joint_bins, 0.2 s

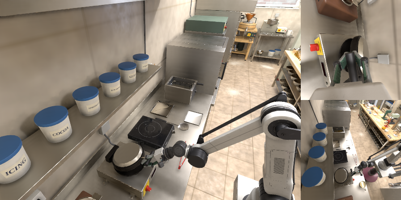R joints 0 18 144 29 42 68, 699 75 1098, 74 32 -59, 63 -1 78, 12. Torso joints 383. Camera 407 601 1976, 36 -75 -56, -90 -43 0

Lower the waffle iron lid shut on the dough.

128 138 140 126 136 131 14 128
